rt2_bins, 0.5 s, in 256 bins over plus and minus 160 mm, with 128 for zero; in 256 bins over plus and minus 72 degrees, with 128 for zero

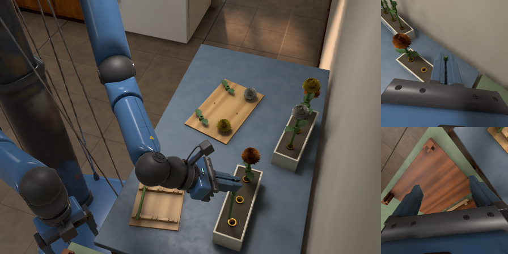R 441 -216 210, 7 0 -100, 20 98 1, 94. L 646 128 263, 53 68 -51, 79 -62 0, 7. Base. Camera 905 -324 1048, -44 50 -75, 75 66 0

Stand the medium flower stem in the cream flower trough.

0 128 128 128 128 128 128 0 131 133 104 128 128 128 255 128 128 128
